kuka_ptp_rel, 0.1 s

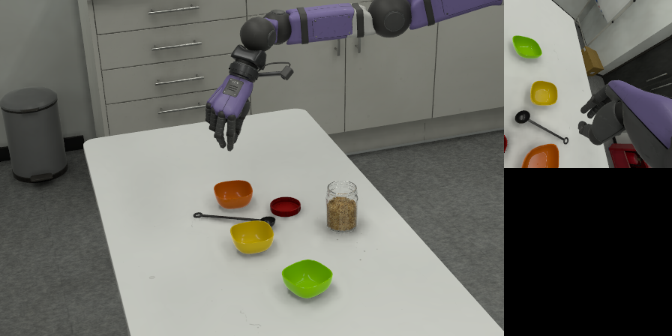R joints 12 67 29 -53 -56 -8, 746 0 205, 12 -12 -99, 68 74 0, 14, tips 15 33 122, 24 62 123, 6 62 122, -9 31 78, -18 32 70. Torso joints 233. Camera 1121 1599 971, -23 -86 -45, -96 27 -4

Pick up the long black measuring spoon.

PTP_REL {A1 0.00, A2 -0.08, A3 0.03, A4 0.06, A5 0.03, A6 -0.07}
GRIP(14.2)
SET_torso({t1 -7.5})
